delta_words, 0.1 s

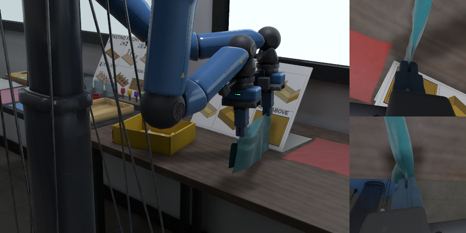R 184 401 1194, 5 100 -3, 88 -6 -48, 2. L 291 399 1384, 5 100 -3, -87 6 49, 2. Base. Camera 553, 0 29 96, 100 -1 0

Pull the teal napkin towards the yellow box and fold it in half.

R right 1 down 9 near 1 tipnear 1 open 2 L left 2 down 9 away 1 tipnear 1 tipright 1 open 2 B500500500
